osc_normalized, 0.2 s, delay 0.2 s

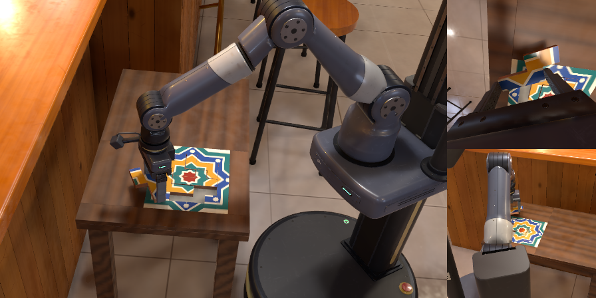R 608 -128 821, 0 -1 -100, -10 -99 1, 88. Camera 975 733 1762, -41 -63 -66, -87 48 8

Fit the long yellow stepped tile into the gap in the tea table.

[-0.063, 0.022, -0.001, -0.014, 0.005, -0.480, -0.42]
